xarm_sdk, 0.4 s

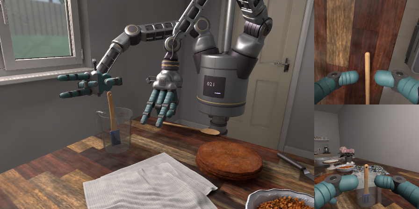R 917 -226 1062, 51 84 17, 86 -51 -3, 32, tips 0 -31 208, 37 164 207, 0 28 211, -37 164 207. L 711 -16 884, 13 3 -99, -98 -15 -13, 31, tips 0 31 208, 37 -156 214, 0 -28 211, -37 -156 214. Camera 1532 522 1251, -77 -56 -29, -59 81 1
right.set_servo_cartesian([917.1, -226.4, 1061.6, -10.1, -79.8, -111.0])
right.set_gripper_position(133)
right.move_thumb(0.0, -31.5, 207.6)
right.move_index(36.8, 163.5, 206.9)
right.move_middle(0.0, 28.3, 211.1)
right.move_ring(-36.8, 164.1, 206.7)
left.set_servo_cartesian([711.5, -16.4, 883.7, -172.5, 0.5, -81.5])
left.set_gripper_position(132)
left.move_thumb(0.0, 31.2, 208.0)
left.move_index(36.8, -156.0, 214.0)
left.move_middle(0.0, -28.3, 210.7)
left.move_ring(-36.8, -156.0, 214.0)

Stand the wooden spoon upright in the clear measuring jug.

right.set_servo_cartesian([917.0, -226.3, 1061.9, -9.8, -79.8, -111.3])
right.move_thumb(0.0, -31.3, 207.7)
right.move_index(36.9, 163.8, 206.7)
right.move_middle(0.0, 28.1, 211.0)
right.move_ring(-36.9, 163.8, 207.0)
left.set_servo_cartesian([711.7, -16.2, 854.3, -172.2, 0.1, -81.4])
left.set_gripper_position(129)
left.move_thumb(0.0, 30.9, 207.9)
left.move_index(36.9, -163.3, 206.9)
left.move_middle(0.0, -28.1, 210.3)
left.move_ring(-36.9, -163.3, 206.9)
